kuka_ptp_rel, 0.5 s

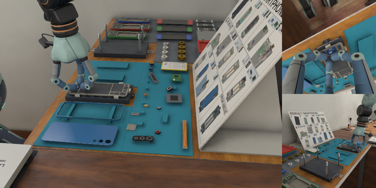R joints 13 9 137 23 19 -69, 314 -58 23, 10 6 -99, 82 56 12, 12, tips 0 -14 132, 12 7 133, -12 7 133. Torso joints 155. Base. Camera 559 -768 399, -11 87 -47, 99 12 0

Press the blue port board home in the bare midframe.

PTP_REL {A1 -0.36, A2 0.32, A3 0.14, A4 0.42, A5 -0.51, A6 -0.12}
